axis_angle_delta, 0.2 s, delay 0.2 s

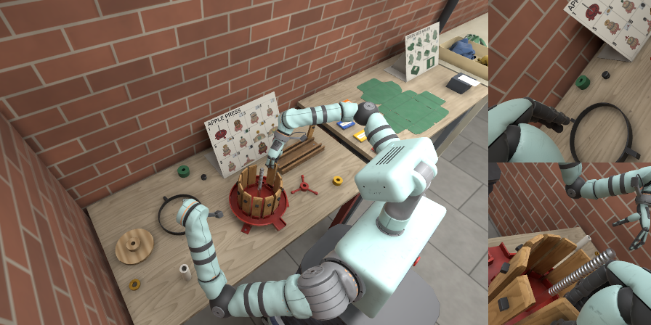R 508 -75 223, -1 2 -100, -15 99 3, 7, tips 13 28 104, 17 47 106, 4 48 105. L 524 319 242, 0 0 -100, -96 30 0, 81, tips 13 10 103, 18 -89 104, 3 -90 105. Base. Camera 79 527 1092, 46 -46 -76, -68 -73 3

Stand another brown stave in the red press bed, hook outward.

right position: 0.0 0.0 -0.8; rotation: -0.05 -1.00 0.00 0.4; gripper: 0.0; thumb: 0.1 1.2 -0.4; index: 0.0 -0.8 -0.3; middle: 0.0 -0.3 -0.2
left position: 0.0 -0.1 0.0
base: 0.0 0.0 0.0
